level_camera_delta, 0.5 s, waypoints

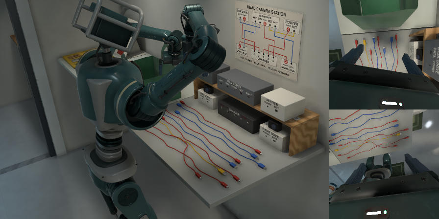R 75 511 1289, 0 100 0, 50 0 -87, 110. L -21 693 1732, -15 93 34, 97 7 23, 110. Base. Camera 933, -4 46 88, 100 9 0

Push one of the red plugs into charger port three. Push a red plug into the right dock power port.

R500500500 L495490522514503504500 B500500500
